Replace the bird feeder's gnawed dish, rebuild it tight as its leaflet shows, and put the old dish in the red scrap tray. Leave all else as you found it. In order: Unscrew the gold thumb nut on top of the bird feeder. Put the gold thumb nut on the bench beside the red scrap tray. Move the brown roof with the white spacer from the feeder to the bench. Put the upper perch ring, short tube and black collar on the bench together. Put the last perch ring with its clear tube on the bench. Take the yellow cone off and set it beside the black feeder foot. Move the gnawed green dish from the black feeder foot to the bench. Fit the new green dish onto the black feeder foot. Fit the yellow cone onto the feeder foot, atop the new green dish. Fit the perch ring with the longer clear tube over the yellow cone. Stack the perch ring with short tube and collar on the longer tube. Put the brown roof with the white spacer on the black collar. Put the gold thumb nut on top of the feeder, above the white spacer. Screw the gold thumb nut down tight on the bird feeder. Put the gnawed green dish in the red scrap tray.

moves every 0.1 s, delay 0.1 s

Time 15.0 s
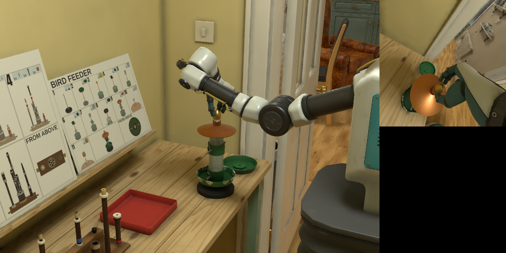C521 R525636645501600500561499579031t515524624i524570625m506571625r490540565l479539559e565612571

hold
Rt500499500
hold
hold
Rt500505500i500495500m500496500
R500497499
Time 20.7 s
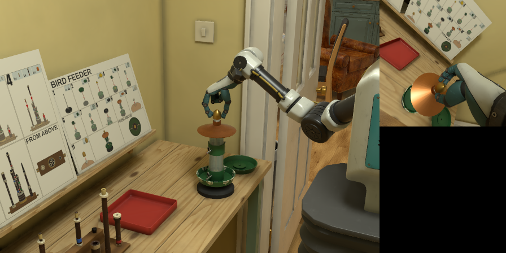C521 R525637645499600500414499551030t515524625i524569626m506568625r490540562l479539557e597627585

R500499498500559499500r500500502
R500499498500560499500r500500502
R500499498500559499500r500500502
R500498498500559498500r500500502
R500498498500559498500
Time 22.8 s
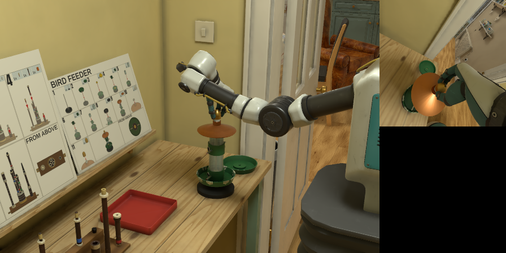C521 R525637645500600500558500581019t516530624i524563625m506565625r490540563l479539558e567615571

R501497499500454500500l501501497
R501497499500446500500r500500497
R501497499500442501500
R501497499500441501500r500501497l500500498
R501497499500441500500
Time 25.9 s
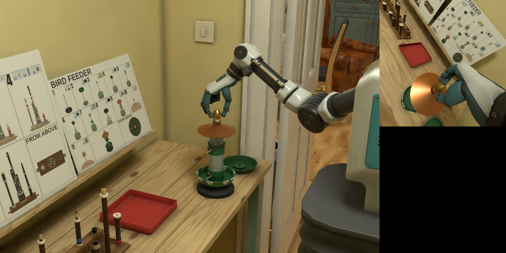C521 R526636645500600500401500515029t516525624i524569626m506568625r490542560l478541554e600622590

R499499498500557501500r500499505l500500503
R500499498500558500500r500498503l500500502
R500498498500559499500r500500502
R500498498500559499500
R500499498500559499500l501500501
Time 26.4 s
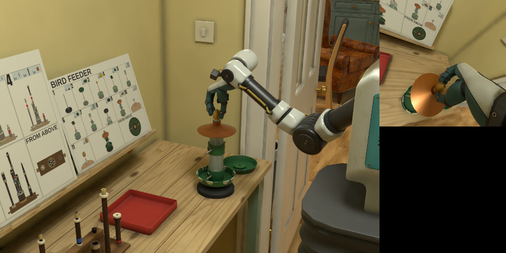C521 R525636645499600500459499591029t515525624i524569626m506569626r490540565l478539559e585629575

R500499498500559499500
R500498498500558499500
R500497498500551498500
R501497498500539498500
R501497498500523499500
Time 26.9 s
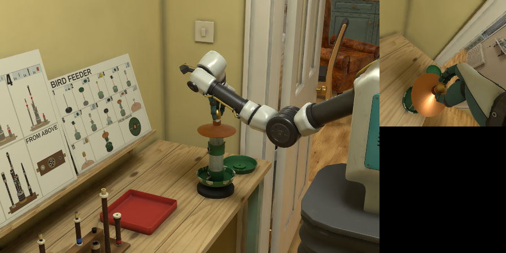C521 R525636645500600501550500586029t515525624i524569626m506569626r490540566l479539559e567614571

R501498498500510500500
hold
hold
Rt500504500i500495500m500495500
R500498498t500505500i500494500m500494500
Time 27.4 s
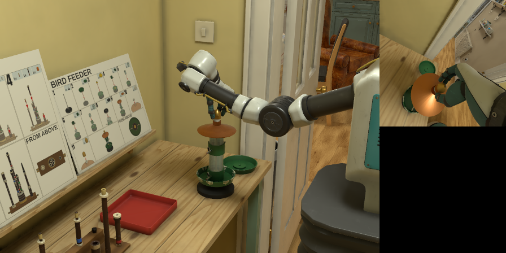C521 R525636645500600501562500578029t515525624i524569626m506569626r490540566l479539559e565612571

Rt500505500i500494500m500494500
R501498498t500499500i500494500m500498500
Rt500504499i500497499m500497498
R501498498500497500500t501512497i499495498m500494497r500500498l500500498
R500498498500486500500t501517495i499493497m499492496r500500497
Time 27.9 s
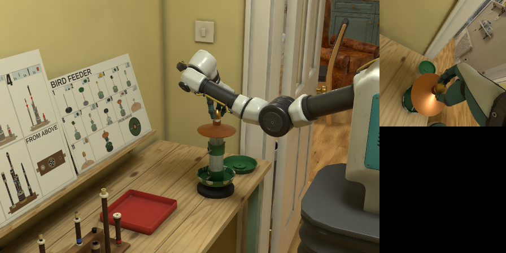C521 R525636645500600501562500578022t515527625i524563626m507564626r490540566l479539559e566612571

R500498498500473500500t500513497i499494498m499494498l501500497
R501498498500458500500r500500497
R501498499500448500500m500494498r500500497l501500498
R501498499501442500500l500500498
R501498499501440500500t501514496i499493498m500493497r500500497l500500498
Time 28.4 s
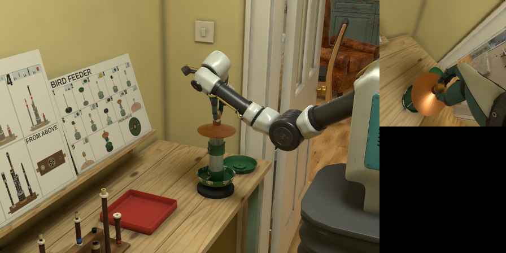C521 R525637645500600500504500600020t515528625i524563625m506564625r490540561l479540555e579626572

R501498499500440500500t501516495i499492498l500500498
R501498499500441500500t501518495m500492497r500501497l500501498
R501498499499441501500i498492497l500501498
R500498499499441501500t500517495
R500498500499443501500r500501499l500501499
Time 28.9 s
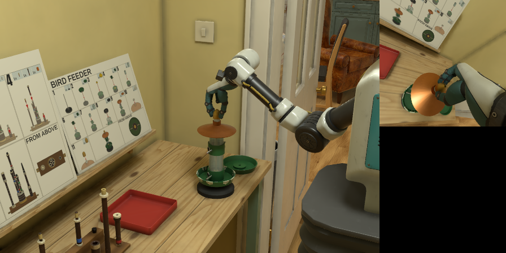C521 R525637645500600500416500554020t516529624i524563625m506564625r490541557l479541552e599625587

R500497500499446501500
R500497500499451501500
R500498500499456501500i499492498r499501499l500501499
R500498500500460501500
R500497499500467500500
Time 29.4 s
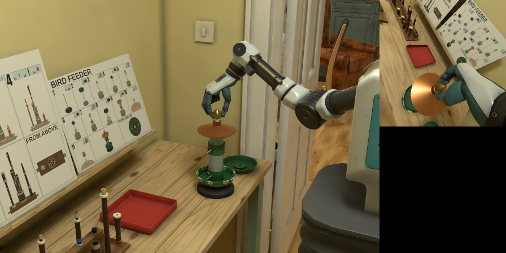C521 R525636645500600500404500471020t517528624i524563625m506563625r490542556l478542551e591609594

R500497499500473500500
R500498499499478500500t497517494i499491497r500501500
R500498498499486500500
hold
hold
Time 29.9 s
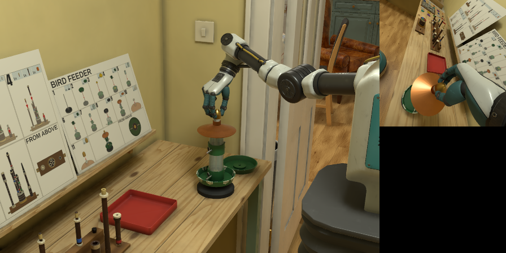C521 R525637645500600499422499437020t517528624i524563625m506563625r490543556l478542551e581593595

R500497498500500500500
hold
hold
Rt498510498i499495499m500496499
R500497498500502500500t500502500i500499500m500499500
R500498498500509500500t500498500i500502500m500502500
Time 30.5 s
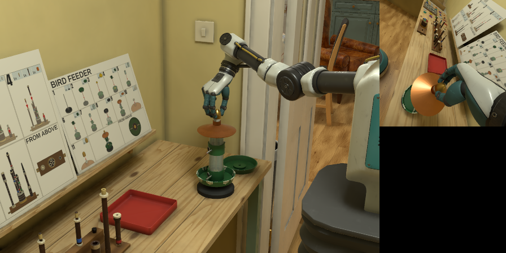C521 R525636645499600499423499437021t517528624i525564626m506563626r490543556l478542551e581594595

R500498498500517499500t500497500i500504500m500504500
R501498497500522499500
R502498498500529500500
R502498497500535500500
R501498497499541500500t499500500i500501500m500502500r500498503l500498503
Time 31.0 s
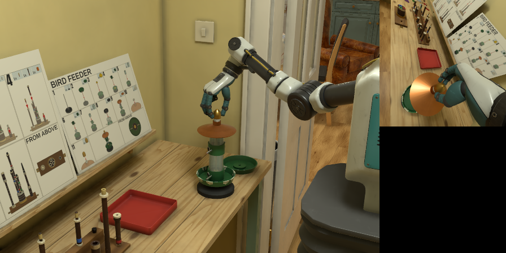C521 R525636645500600500403500474028t517525624i525568626m506567626r490543556l478542551e594612594

R500498497500546501500i499501500r500497504l500499503
R500498498500551501500r500498506l500499503
R500498498500555500500t499500500r500500504l501498504
R499498498500558500500r500500503
R499499498500558500500r500500502l501499503
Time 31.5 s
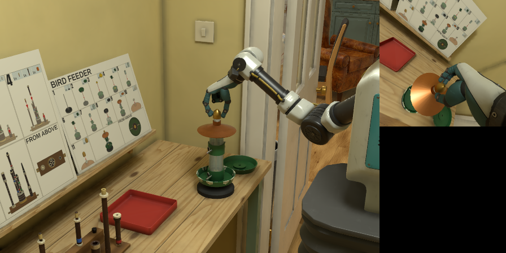C521 R525636645499600500419500559029t516524624i524569626m506569626r490540563l478539556e597627585

R500499498500559500500r500500502
R500498499500559499500r500500502l500500502
R501498498500560498500r500500502
R500498498500559498500l500500502
R500498498500558499500
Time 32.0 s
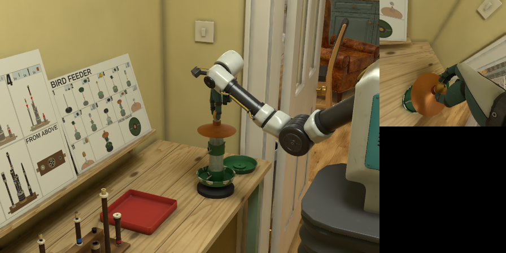C521 R525636645499600500509500600030t515524624i524569626m506569626r490540566l478539559e577625572

R500498498500550499500
R501498498500538498500
R501498498500523499500
R501497498500510499500
hold
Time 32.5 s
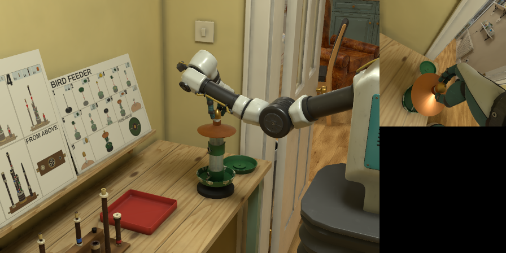C521 R525636645500600501562500579030t515524624i524569626m506569626r490540566l478539560e566612571

R500498498500500500500
R500498498
hold
Rt500505500i500494500m500494500
hold
R500498499t500505500i500494500m500494500
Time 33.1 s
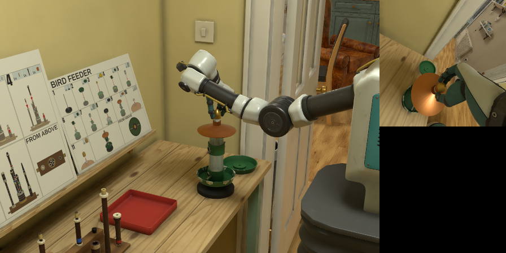C521 R525636645500600501562500579023t515527625i524565626m506566626r490540566l478539560e565612571

Rt500502499i500497499m500498499
Rt500509497i499495498m500496497r500500499l501500498
Rt501516495i499493497m500493496r500500497
R500498498500495500500t502518495i499492498m499491497l501500497
R501497498500483500500t502516495r500500497
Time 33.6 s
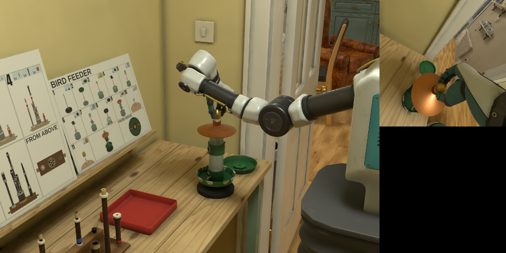C521 R525637645500600500560500580020t515529624i524563625m506565625r490540564l479539558e566612571

R501497499500468500500r500500497l501500497
R501498499500454500500r500500497
R501498499500445501500t500515496r500500497l500500498
R501497499500442501500m501492497r500501497l500500498
R501497499500441500500
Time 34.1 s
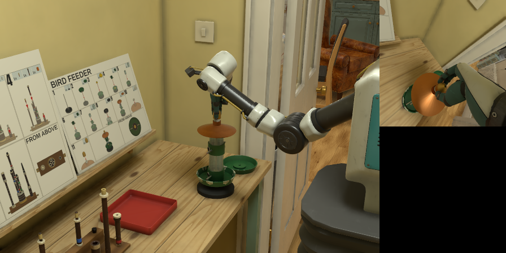C521 R525636645500600500486500599019t516529624i524562625m505564625r490540559l479539554e581627573

R500498499500441500500t500516495r500501498l500501498
R500498499500440501500
R500498499500441501500
R500498500499441500500t500517495m500493497r500501499l500501499
R500497500499444500500
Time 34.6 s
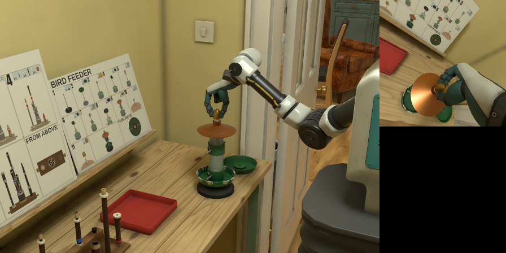C521 R525636645500600501408500539019t516528624i524562625m506564625r490541557l479540552e599624587

R500497500499447501500
R500497500499452501500t499517495r499501499l500501499
R500497500499457500500
R500497500499462500500
R500497499499470500500
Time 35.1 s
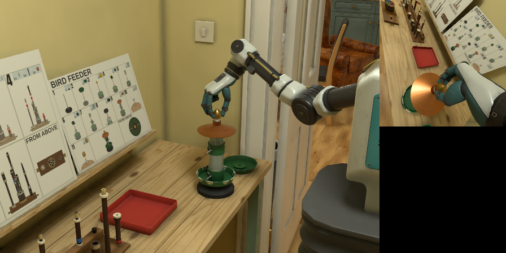C521 R525636645500600500408500461019t518529624i524562625m506564625r490543556l478542551e590607594

R500498499500476500500t497516495
R500498499500481500500
R500497498500487500500
hold
hold
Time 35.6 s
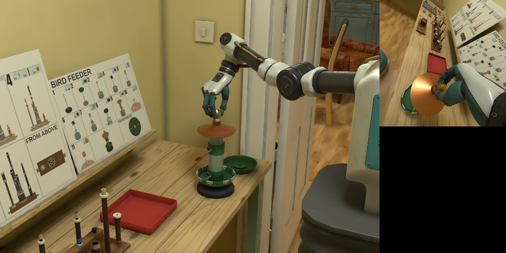C521 R525636645499600500423499436019t518529624i524563626m506564625r490543556l478542551e580593595

Rt496516495i498492497
hold
Rt497509498i499496499m500496499
Rt500501500i500499500m500499500
R500498498500505499500t500498500i500502500m500502500
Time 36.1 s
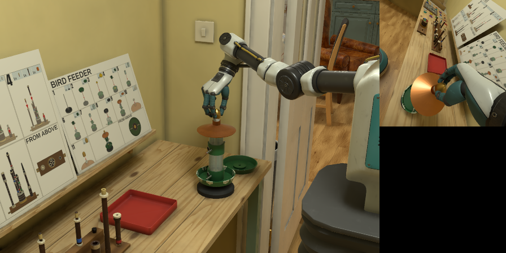C521 R525636645499600500423499436021t517528624i525563626m506564625r490543556l478542551e580593595

R500498498500512499500t500496500i500504500m500504500
R502498498499517499500
R503498497499520500500
R502498497500527500500t500501500i500503500r500499501l500499501
R501498497500535500500t499501500i499502500r500497503
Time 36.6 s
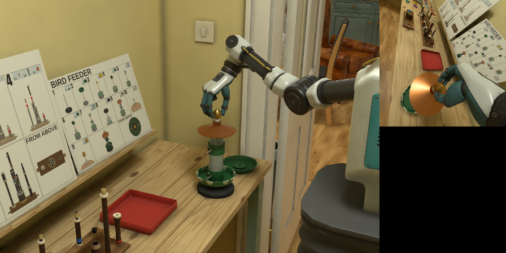C521 R525636645500600500407500462028t518525624i525568626m506568625r490542556l478541551e590608594

R501498497500540500500t498500500m500501500r500498506l501498505
R500498498500545500500
R500499498500550500500r500500504
R499498498500554501500r500501503l500500502
R500498498500558501500r500500502
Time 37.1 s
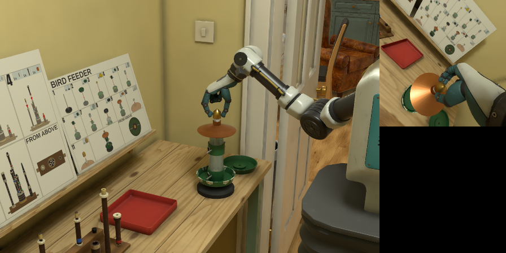C521 R525636645499600500409500541029t516525624i524569626m506569625r490540563l478539556e599624588

R500498498500559500500r500500502l500500502
R500499498500559499500r500500502
R499499498500559499500l501500502
R500499498500559499500r500500501
R500498498500559498500
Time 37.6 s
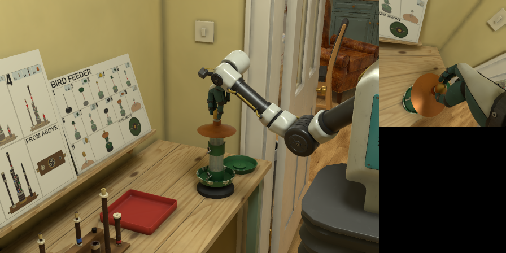C521 R525636645498600500487500599030t516524624i524569626m506569625r490541566l479539559e581627573

R501498498500559498500
R500497498500551498500
R501497498500539499500
R501497498500523499500
hold
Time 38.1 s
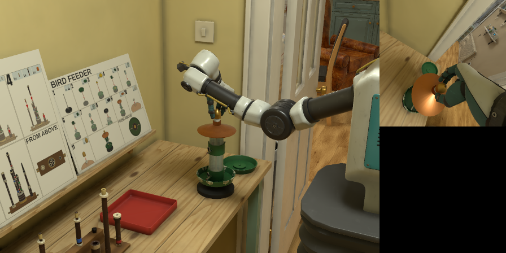C521 R525636645500600501560500580030t516524624i524569626m506569625r490540566l479539559e566612571

R501498498
hold
hold
hold
Rt499504500i500496500m500496500
Rt499505500i500494500m500495500
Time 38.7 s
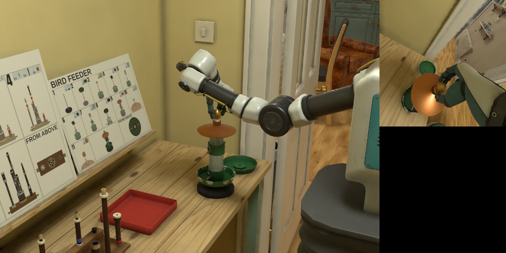C521 R525636645500600500561499579028t515525624i524568626m506568625r490540566l479539559e565612571

Rt500505500i500494500m500495500
Rt500499500i500494500m500494500
Rt500499500m500499500
R501499498500498500500t500508498i499497499m500497498r500500499
R500499498500487500500t501516496i499495498m499495497r500500497l500500498
